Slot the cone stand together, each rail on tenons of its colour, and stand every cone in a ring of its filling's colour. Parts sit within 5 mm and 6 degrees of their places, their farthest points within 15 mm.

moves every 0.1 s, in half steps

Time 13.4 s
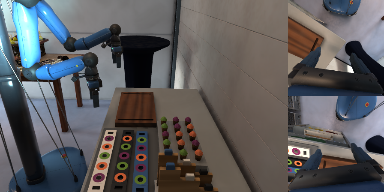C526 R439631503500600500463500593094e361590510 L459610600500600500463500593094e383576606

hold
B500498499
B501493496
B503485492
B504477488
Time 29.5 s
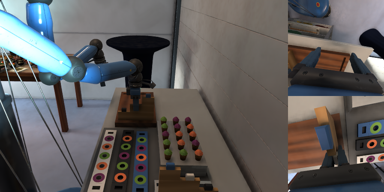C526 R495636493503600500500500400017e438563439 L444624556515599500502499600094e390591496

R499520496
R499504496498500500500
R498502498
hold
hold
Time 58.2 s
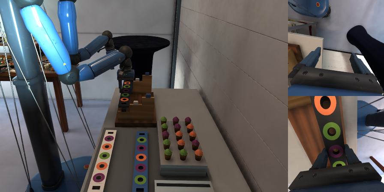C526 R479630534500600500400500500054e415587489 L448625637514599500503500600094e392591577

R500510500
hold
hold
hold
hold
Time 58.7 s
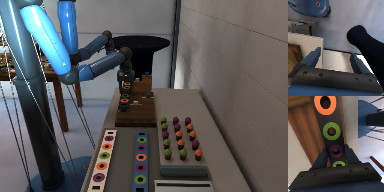C526 R479631534500600500400500500054e415587489 L448625636515599500503500600094e392591577

R498502500500500502500
R498504500
R500510500
R500514500
R500516500
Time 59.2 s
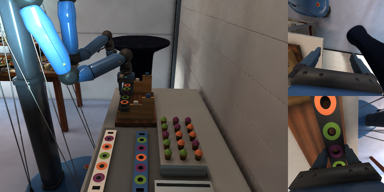C526 R479633534499600500400499500054e415587489 L448625636515599500503500600094e392591577

R500516500
R498518498
R498524498500500502500
R498526498
R498526498
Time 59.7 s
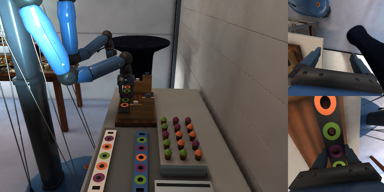C526 R479637534499600502400499500054e414587488 L447625636515599500503500600094e392591577

R498526498
R496534498
R496538498
R497540496
hold
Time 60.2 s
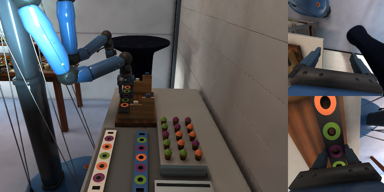C526 R479638534500600501400500500054e415587488 L447625636515599500503500600094e392591577

R496536498
R498520498
R500506500
R500504500
hold
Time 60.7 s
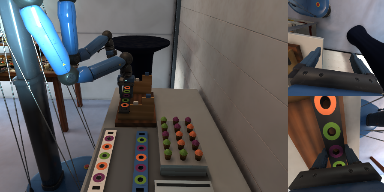C526 R479638534499600501400499500054e414587488 L448625636515599500503500600094e392591577

hold
R500508500498500500500
R498512500496500499500
R498520502494500501500
R498528502492500501500
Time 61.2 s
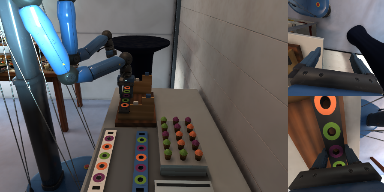C526 R479638534499600500400499500054e415587489 L447624636515599500503499600094e392591577

R498534502
R498538502492500503500
hold
hold
hold
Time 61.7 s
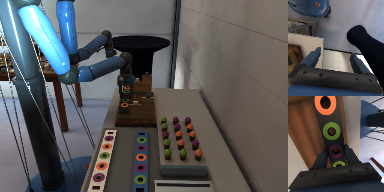C526 R479638534499600499400499500054e415586489 L447624636515599500503499600094e392591577

R496534499
R498520500498500502500
R498504498502500502500
R500502498
R500500500
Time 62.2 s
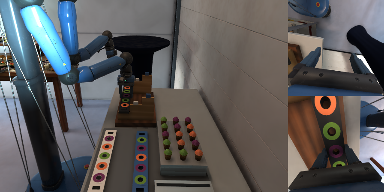C526 R479638534499600499400499500054e415587489 L448625637515599500503500600094e392591577

hold
hold
R500502500504500501515
hold
hold
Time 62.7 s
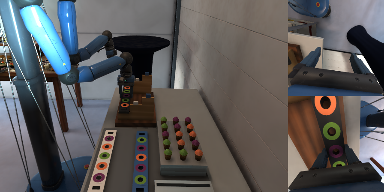C526 R479638534499600499400499500054e415587489 L448625637515599500503500600094e392591577

hold
hold
hold
hold
R498494500
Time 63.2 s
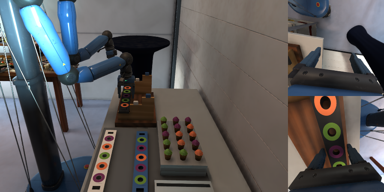C526 R479638534498600500400498500069e415587488 L448625636515599500503500600094e392591577

R498486500
R493472491
R485460478
R466464449
R450474421
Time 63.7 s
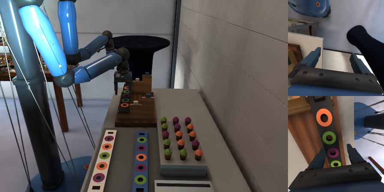C526 R474630526499600501400499500069e411588485 L448625637514599500503500600094e392591577

R442486400
R442496390
R448502386498502500500
R454506383
R463510380
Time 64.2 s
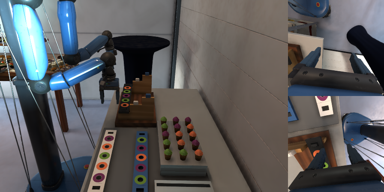C526 R460629495499600501400499501069e389591472 L448625636515599500503500600094e392591577

R471512379
R479514378
R486516375
R496518374498502500500
R504520375
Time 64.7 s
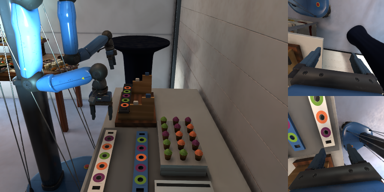C526 R456633462499600501400499501069e379590475 L448625636515599500503500600094e392591577

R512522375
R518524375
R525530380
R529536387
R526542409498500498500
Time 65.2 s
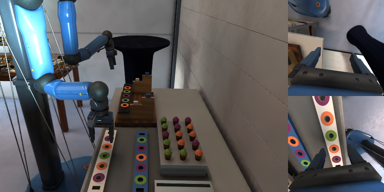C526 R461640433499600501400499501069e393591473 L448625636515599500503500600094e392591577

R520544436
R512534467
R505518489
R500508498
hold
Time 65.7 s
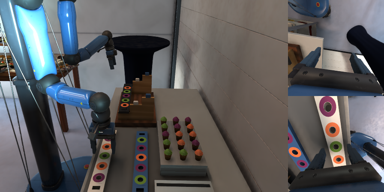C526 R464648424500600500400500501069e398591469 L448625636515599500503500600094e392591577

hold
hold
R500504500
R500508500
R500518500
R500528500
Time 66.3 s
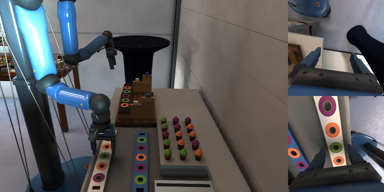C526 R464649424500600500400500502069e398591469 L448625636515599500503500600094e392591577

R500528500
R500522500
R500514500
R500506500
hold
